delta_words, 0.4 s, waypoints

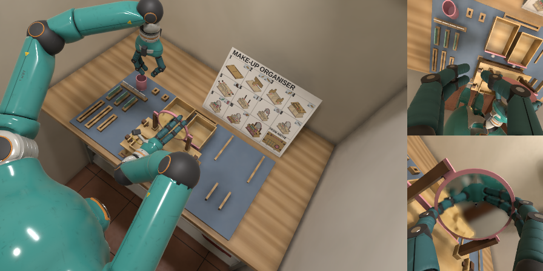R 33 826 547, 55 2 83, 40 -88 -25, 123, tips 0 -72 146, 12 68 147, -12 68 147. L -65 725 699, -1 100 -1, 94 1 -35, 18, tips 0 18 144, 12 -17 146, -12 -17 146. Base. Camera 1020, 15 84 53, 98 -17 0

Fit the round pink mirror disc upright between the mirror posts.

R down 4 tipaway 0 open 1t500498500i500502500m500502500 L left 18 down 88 away 46 ccw 32 tipleft 2 close 7t500494498i500505499m500505499 B500500500
